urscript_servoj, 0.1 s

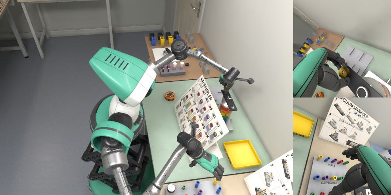R joints 87 60 -46 122 -110 101 -129, 475 -214 248, 0 0 -100, 100 0 0, 96, tips 15 -12 123, 21 106 124, 4 106 125, -13 107 122, -28 104 102. L joints 135 43 -120 84 83 -108 116, 559 344 220, -1 1 -100, -5 -100 -1, 25, tips 15 -27 125, 25 -66 126, 6 -68 125, -10 -40 66, -21 -39 60. Torso joints 216. Base. Camera 336 -745 1188, -16 67 -72, 97 25 2
servoj([1.5136, 1.0434, -0.8024, 2.1263, -1.9161, 1.7602, -2.2505]) # right
rq_move(0) # right
set_thumb([0.015, -0.012, 0.123]) # right
set_index([0.021, 0.106, 0.124]) # right
set_middle([0.004, 0.106, 0.125]) # right
set_ring([-0.013, 0.107, 0.122]) # right
set_little([-0.028, 0.104, 0.102]) # right
servoj([2.3494, 0.7438, -2.0876, 1.4582, 1.4402, -1.8832, 2.0180]) # left
rq_move(190) # left
set_thumb([0.015, -0.027, 0.125]) # left
set_index([0.025, -0.066, 0.126]) # left
set_middle([0.006, -0.068, 0.125]) # left
set_ring([-0.010, -0.040, 0.066]) # left
set_little([-0.021, -0.039, 0.060]) # left
set_torso([0.216])
set_base([0.000, 0.000, 0.0000])

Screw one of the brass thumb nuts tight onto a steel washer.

rq_move(234) # left
set_thumb([0.016, -0.038, 0.122]) # left
set_index([0.024, -0.062, 0.124]) # left
set_middle([0.006, -0.060, 0.123]) # left
set_ring([-0.010, -0.040, 0.063]) # left
set_little([-0.020, -0.039, 0.057]) # left
set_base([0.000, 0.000, -0.0001])
